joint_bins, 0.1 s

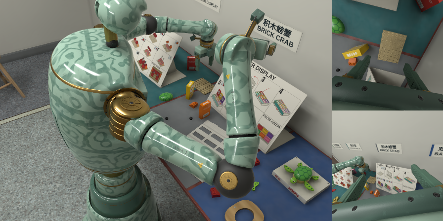R joints 86 56 -31 126 -118 81 1, 461 -158 555, 67 67 -32, 72 -70 3, 110. L joints 80 48 -76 74 113 -107 -13, 558 363 145, -1 0 -100, 95 32 -1, 80. Torso joints 330. Base. Camera 2 -819 956, 21 72 -66, 96 -29 0

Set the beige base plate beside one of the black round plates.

128 128 128 128 128 128 128 255 121 123 129 118 121 137 118 255 128 128 128 128
